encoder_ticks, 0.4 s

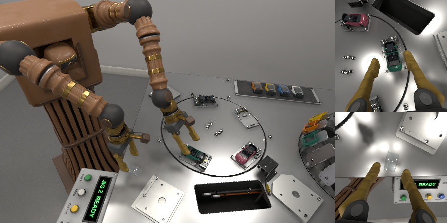R joints 109 -17 26 50 -25 -50 7, 595 36 63, 15 8 -99, 51 -86 0, 54. L joints 117 4 12 77 -86 -24 96, 673 251 71, 57 22 -79, 36 -93 0, 60. Torso joints 420. Camera 1003 -131 726, -55 45 -70, 60 80 3
3284,1855,2347,2620,1767,1477,2123,54,3378,2097,2185,2924,1067,1778,3145,60,420

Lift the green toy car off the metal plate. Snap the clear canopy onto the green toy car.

3246,1851,2334,2605,1761,1503,2123,48,3322,2087,2175,2866,1064,1788,3148,56,420
